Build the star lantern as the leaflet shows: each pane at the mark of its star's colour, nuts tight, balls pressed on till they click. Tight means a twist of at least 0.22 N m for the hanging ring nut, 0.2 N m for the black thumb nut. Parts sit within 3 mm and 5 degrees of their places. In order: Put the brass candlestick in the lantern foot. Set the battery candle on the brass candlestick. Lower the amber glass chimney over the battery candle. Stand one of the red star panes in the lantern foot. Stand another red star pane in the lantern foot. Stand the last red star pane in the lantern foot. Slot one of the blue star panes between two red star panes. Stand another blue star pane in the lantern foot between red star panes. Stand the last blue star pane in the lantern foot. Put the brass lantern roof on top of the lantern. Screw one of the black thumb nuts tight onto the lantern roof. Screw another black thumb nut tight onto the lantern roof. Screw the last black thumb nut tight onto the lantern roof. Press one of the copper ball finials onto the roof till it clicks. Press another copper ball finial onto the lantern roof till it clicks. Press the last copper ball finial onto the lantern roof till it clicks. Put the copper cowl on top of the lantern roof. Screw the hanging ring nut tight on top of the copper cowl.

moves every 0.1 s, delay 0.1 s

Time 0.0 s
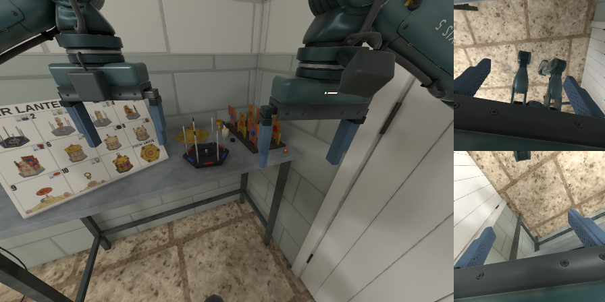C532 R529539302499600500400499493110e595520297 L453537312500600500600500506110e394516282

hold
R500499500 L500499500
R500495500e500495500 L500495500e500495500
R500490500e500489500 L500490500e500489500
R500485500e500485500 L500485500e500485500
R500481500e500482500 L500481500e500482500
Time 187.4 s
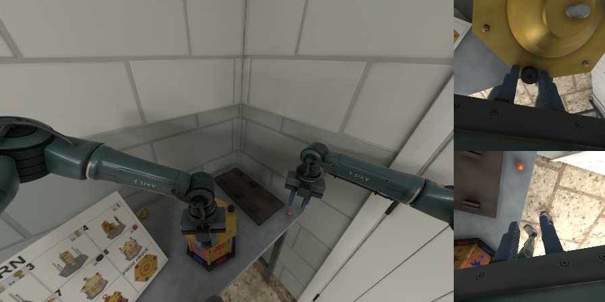C532 R562618344499600500590501457031e612561286 L483620311499600500599501516030e418533301

L500500500500443500500
L500500500500443500500
L500500500501444500500
L500500500501444500500e502496500
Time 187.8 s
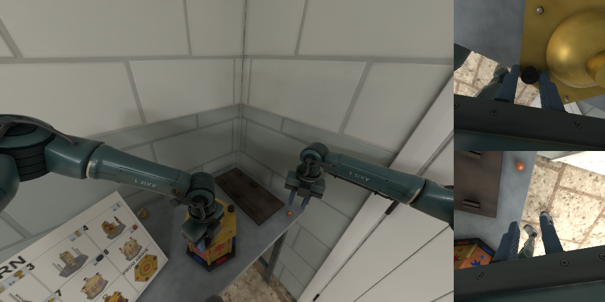C532 R562618344499600500590501457031e612561286 L483620311499600500552501585030e418532301

L500500500501444500500
L500500500500444499500
L500500500500444499500e500495499
L500500500500443500500
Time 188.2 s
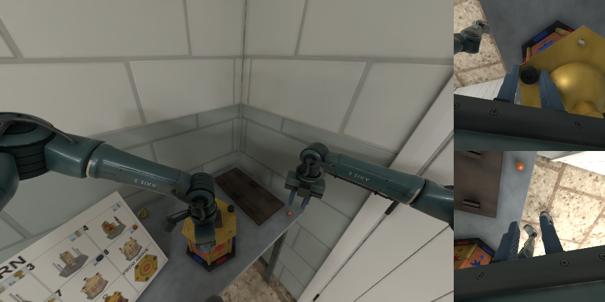C532 R562618344499600500590501457031e612561286 L483620311499600500472500596030e418531301

L500500500500444501500
L500500500501443500500
L500500500501443500500
L500500500500443500500e503495500
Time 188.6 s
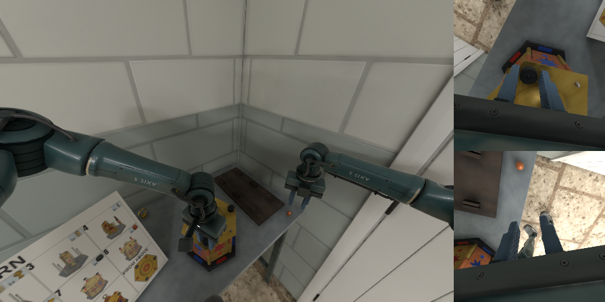C532 R562617344499600500590501457031e612561286 L483620311499600500409499542030e419529300

L500500500500444500500
L500500500500444500500
L500500500500443500500
L500500500501443500500e504492499
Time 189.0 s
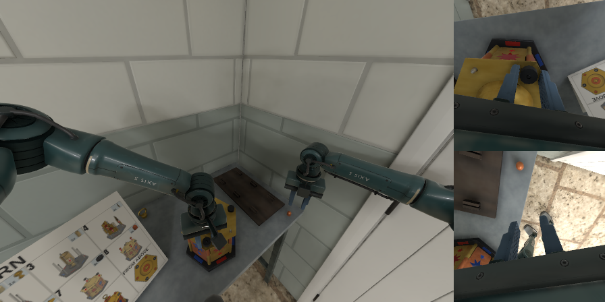C532 R562618344499600500590501457031e612561286 L483620311499600500408499460030e420528300

L500500500501447500500
L500500500500467500500
L500500500499488500500
hold
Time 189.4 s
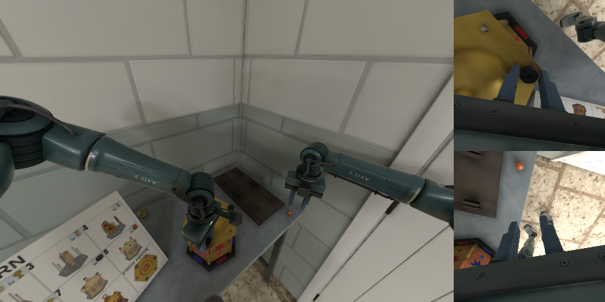C532 R562617344499600500590501457031e612561286 L483620311499600500456500410030e421525300

hold
L501500500500523500483
L500500500500546500500
L500500500500554500500
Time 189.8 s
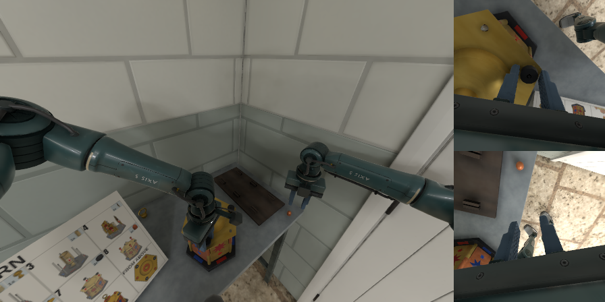C532 R562617344499600500590501457031e612561286 L483620311499600500447499415030e421526300

L499500500500554500500
L499500500500554500500e499502500
L499500500500554500500
L499500500500554500500
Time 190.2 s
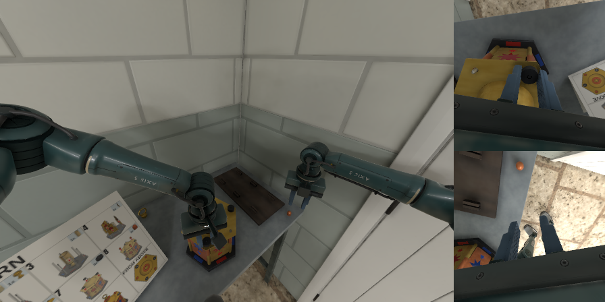C532 R562617344499600500590501457031e612561286 L483620311499600500402499480024e420528300

L499500500500554500500
L499500500500554501500
L499500500500554501500e499500500
L499500500499555500500
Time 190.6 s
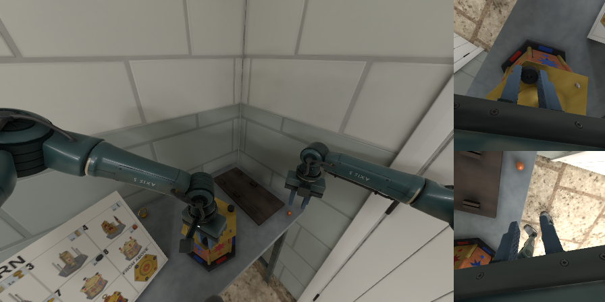C532 R562617344499600500590501457031e612561286 L483620311499600500418499557024e419530300

L499500500499554500500
L499500500500554500500
L500500500500554500500e500500500
L500500500500554501500
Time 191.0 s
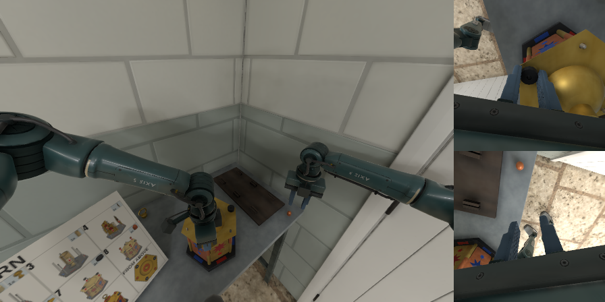C532 R562617344499600500590501457031e612561286 L483620311499600500486500599024e418531300

L500500500500554501500
L500500499499554500500
L500500499499553500500
L500500499499543500500
